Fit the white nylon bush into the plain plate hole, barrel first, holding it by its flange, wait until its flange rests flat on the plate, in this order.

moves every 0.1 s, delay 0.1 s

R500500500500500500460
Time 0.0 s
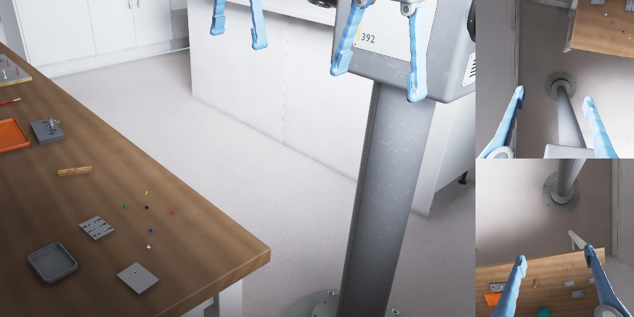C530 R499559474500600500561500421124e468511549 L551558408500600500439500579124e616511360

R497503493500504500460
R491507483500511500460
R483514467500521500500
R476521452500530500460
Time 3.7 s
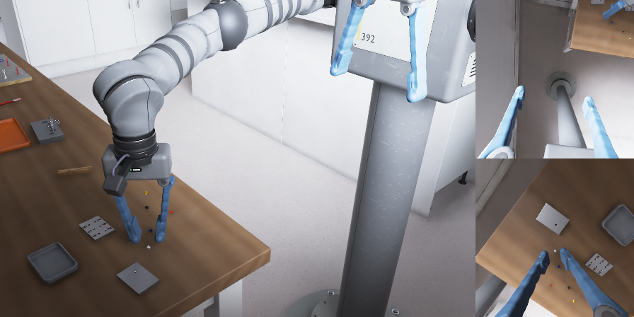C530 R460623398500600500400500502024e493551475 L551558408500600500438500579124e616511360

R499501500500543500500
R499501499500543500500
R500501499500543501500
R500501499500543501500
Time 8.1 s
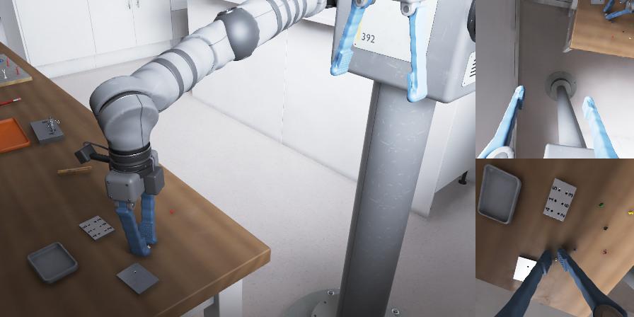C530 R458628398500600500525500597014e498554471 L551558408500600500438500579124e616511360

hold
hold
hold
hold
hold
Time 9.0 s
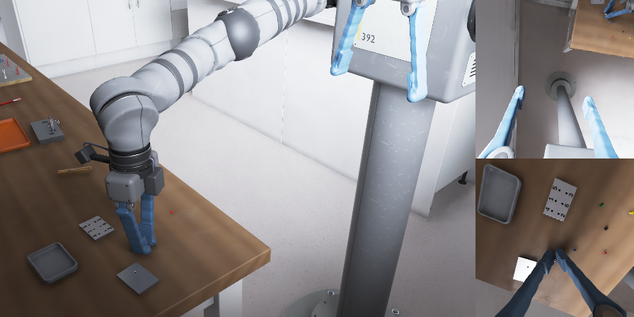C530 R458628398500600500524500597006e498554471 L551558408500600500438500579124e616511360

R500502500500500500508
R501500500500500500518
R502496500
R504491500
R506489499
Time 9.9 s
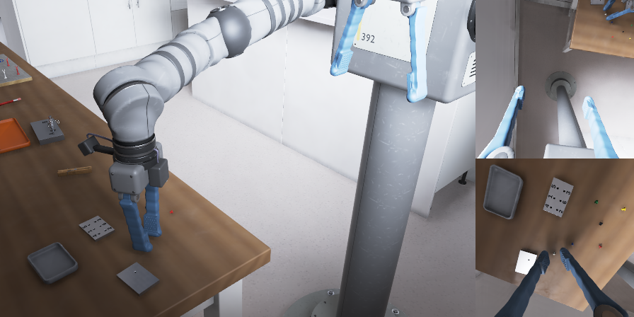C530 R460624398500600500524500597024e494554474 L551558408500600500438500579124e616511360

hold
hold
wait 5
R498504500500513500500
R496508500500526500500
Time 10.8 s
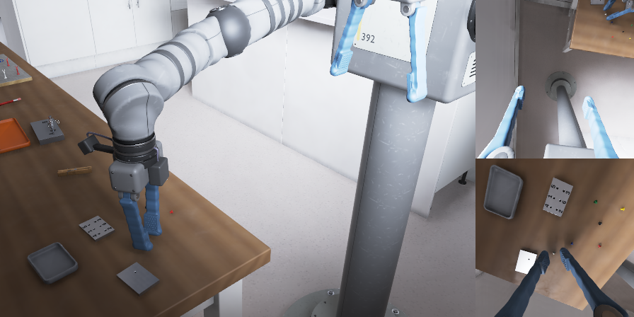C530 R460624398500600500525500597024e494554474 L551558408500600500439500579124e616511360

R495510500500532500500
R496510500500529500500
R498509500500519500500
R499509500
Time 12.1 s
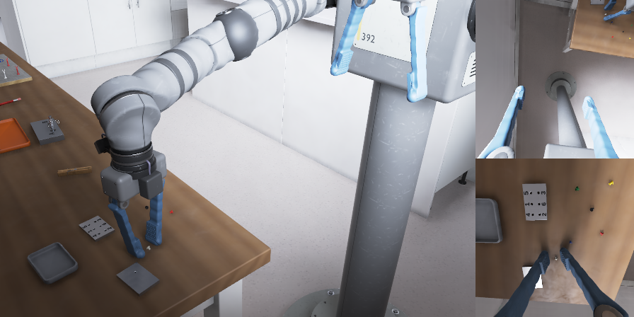C530 R459628398500600500559500581024e497555471 L551558408500600500438500579124e616511360

hold
R500505500500500500493
hold
hold
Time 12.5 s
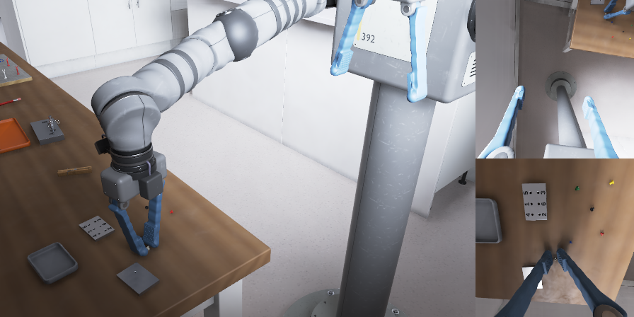C530 R459628398500600500559500581006e497555471 L551558408500600500438500579124e616511360

hold
hold
R500502500500500500508
R500500500500500500518
R502496499
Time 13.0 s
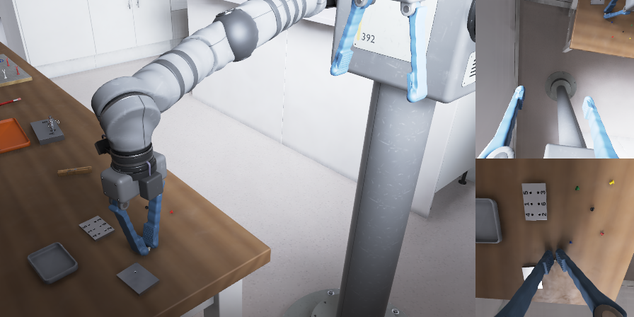C530 R459628398500600500559500581006e497555471 L551558408500600500438500579124e616511360

R504491499
R506488498
R505486497
R504490498
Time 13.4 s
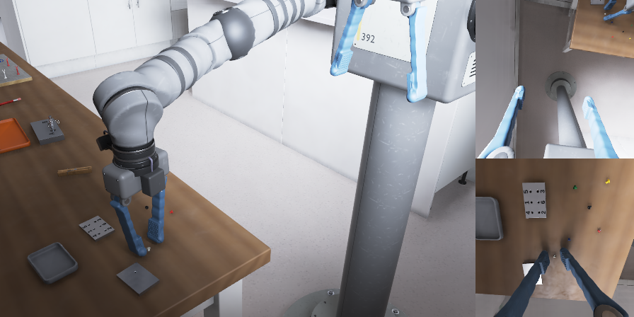C530 R460626397500600500559500581024e496555472 L551558408500600500439500579124e616511360

hold
hold
hold
hold
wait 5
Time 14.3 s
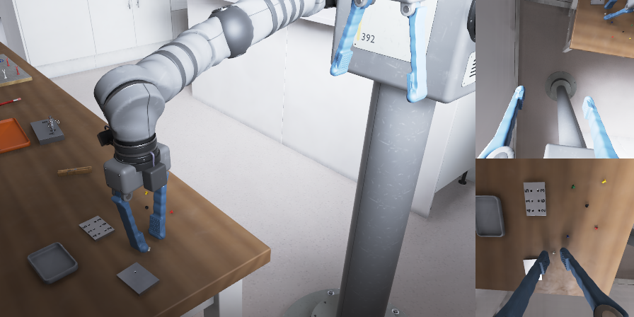C530 R461624397500600500559500581024e495554473 L551558408500600500439500579124e616511360

R499502500500509500500
R498503501500519500500
R498505502500529500500e499499501
R498506503500534500500
R498506503500536500500
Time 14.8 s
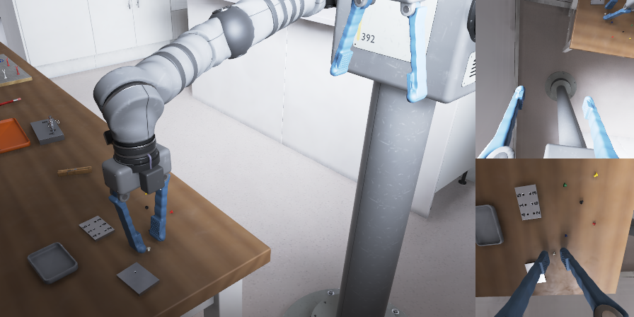C530 R460625397500600500572500570024e495554473 L551558408500600500439500579124e616511360

R498506502500536500500
R499505501500531500500
R499505500500525500500
R500506500500515500500
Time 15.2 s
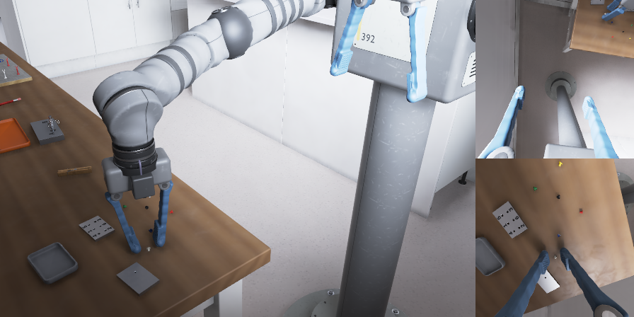C530 R460627398500600500594500535024e495554473 L551558408500600500438500579124e616511360

R500507500
R500507500
hold
R500506500
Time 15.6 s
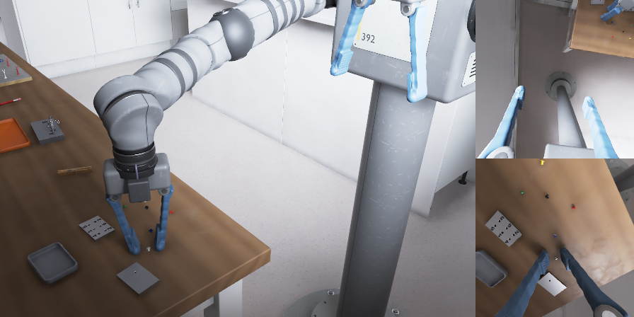C530 R460628398500600500597500523024e496555473 L551558408500600500438500579124e616511360

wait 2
R500506500500500500490
R500506500500500500490
R500506500500500500490
R500505500500500500490
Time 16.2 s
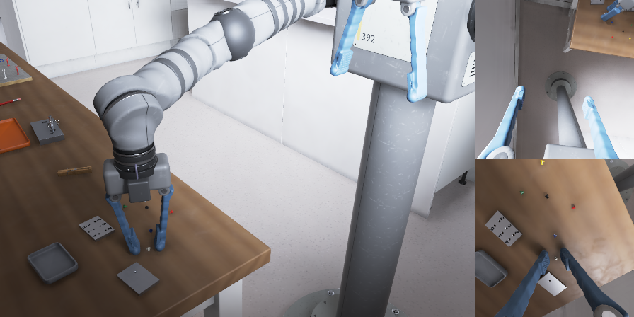C530 R460628398500600500597500523020e496555473 L551558408500600500438500579124e616511360

R500505500500500500493
hold
hold
hold
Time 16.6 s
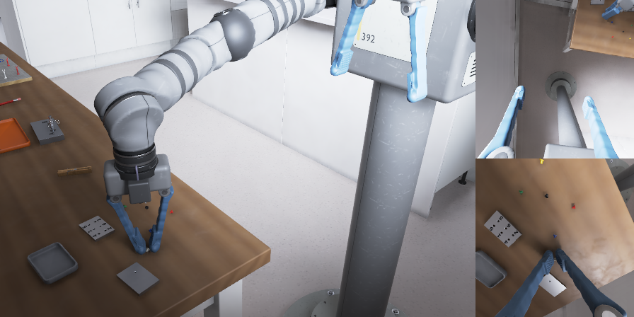C530 R460628398500600500597500523006e496555473 L551558408500600500438500579124e616511360

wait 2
R500502500500500500508
R500500500500500500518
R500496498
R501491496
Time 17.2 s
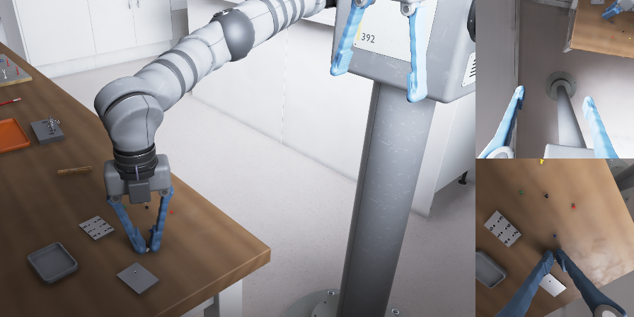C530 R460628398500600500597500522006e496555473 L551558408500600500438500579124e616511360

R502487495
R503486495
R502491496
hold
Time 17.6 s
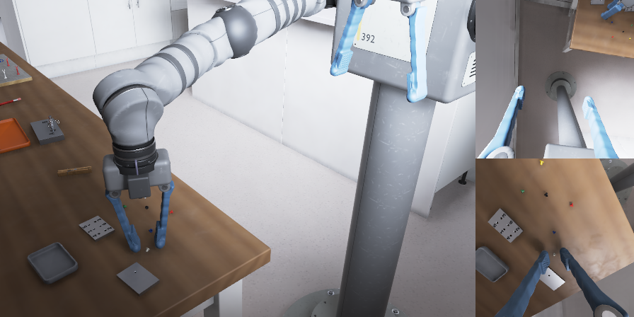C530 R460625396500600500597500522024e497553471 L551558408500600500438500579124e616511360

hold
hold
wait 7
R499501502500511500500
R499504504500523500500
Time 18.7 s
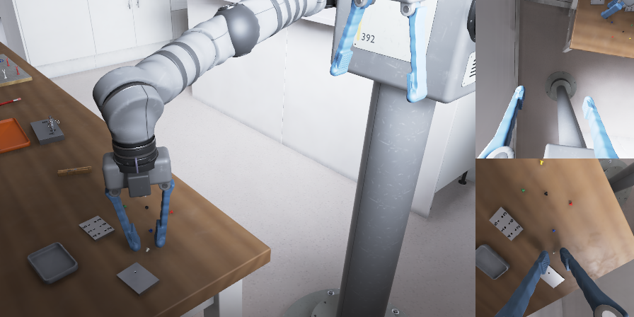C530 R460624396500600500597500523024e498552470 L551558408500600500439500579124e616511360

R499507505500535500500
R499508504500539500500
R500507503500535500500
R499507502500528500500
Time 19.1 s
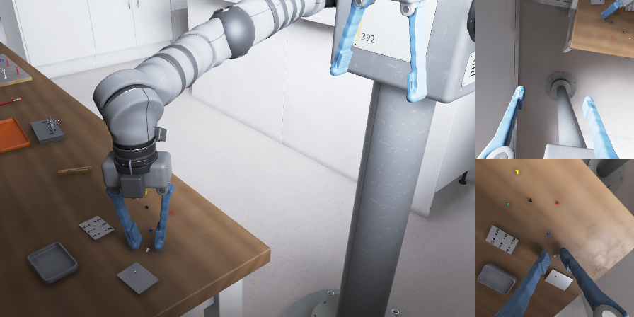C530 R460626397500600500600500491024e496554472 L551558408500600500439500579124e616511360

R500507502500518500500
R500508501
R500506500
R499505500
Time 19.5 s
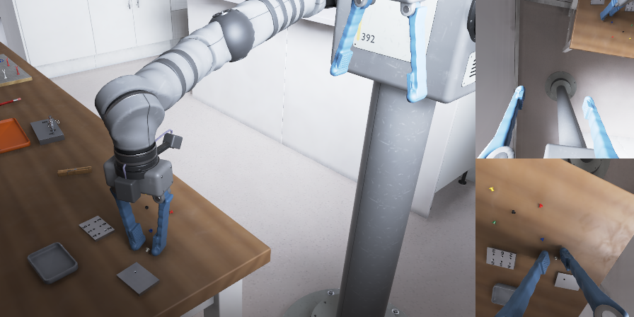C530 R460628398500600500594500465023e496556473 L551558408500600500438500579124e616511360

hold
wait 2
R499506500500500500490
R499506500500500500490
R499506500500500500490
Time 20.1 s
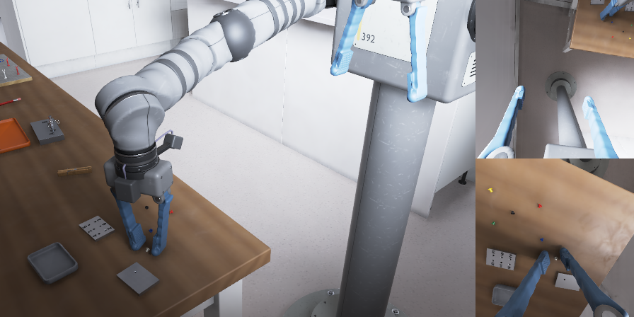C530 R460628398500600500594500465023e496556473 L551558408500600500438500579124e616511360

hold
R500505500500500500490
hold
hold
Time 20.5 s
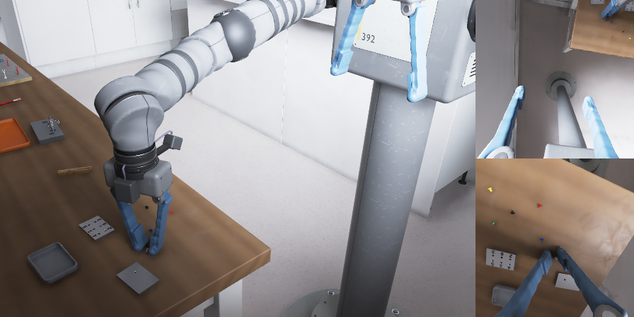C530 R460628398500600500594500465013e496556472 L551558408500600500438500579124e616511360

hold
hold
hold
hold
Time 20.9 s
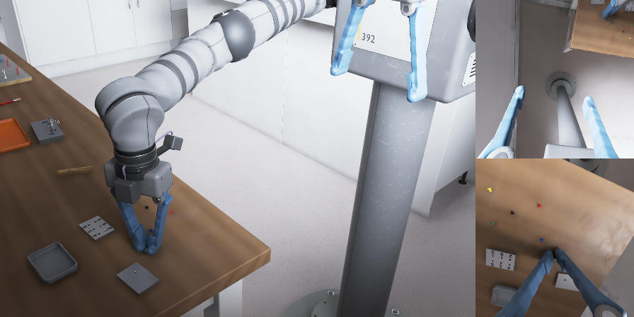C530 R460628398500600500594500465006e496556473 L551558408500600500438500579124e616511360

hold
R500502500500499500508
R500500499500499500518
R500496498
R499491496
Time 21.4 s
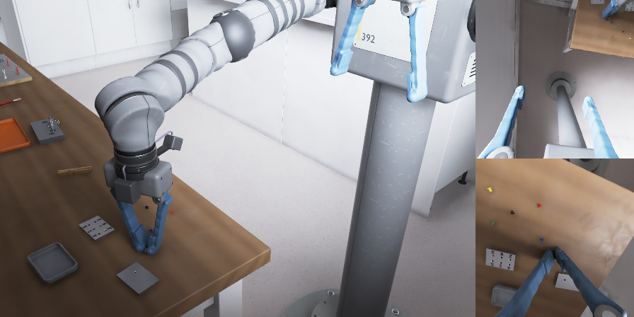C530 R460628398500600500594500465006e496556473 L551558408500600500439500579124e616511360

R499487494
R499486493
hold
R500495497
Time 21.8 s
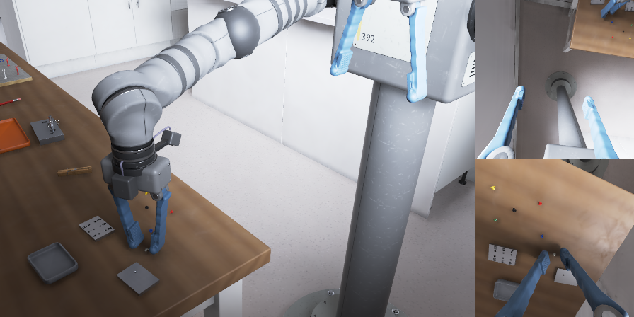C530 R460625396500600500594500465024e499553469 L551558408500600500438500579124e616511360

hold
hold
hold
hold
